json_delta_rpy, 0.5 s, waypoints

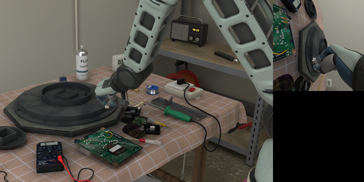R 823 1 98, 29 -51 -81, 89 45 3, 3, tips 11 28 104, 14 50 105, 5 37 55, -9 35 49, -18 34 45. Camera 21 763 577, 62 -69 -37, -73 -68 4

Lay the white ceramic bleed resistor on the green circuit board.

{"arm": {"position": {"x": -73.2, "y": 82.1, "z": -25.5}, "rotation": {"roll": -0.1, "pitch": -0.1, "yaw": -0.5}, "grip": 0.00, "thumb": {"thumb_x": 1.1, "thumb_y": 5.8, "thumb_z": -1.7}, "index": {"index_x": 0.7, "index_y": -6.2, "index_z": -1.6}, "middle": {"middle_x": 0.0, "middle_y": 0.0, "middle_z": 0.1}, "ring": {"ring_x": -0.1, "ring_y": 0.0, "ring_z": -0.1}, "little": {"little_x": 0.4, "little_y": 0.0, "little_z": 0.1}}}
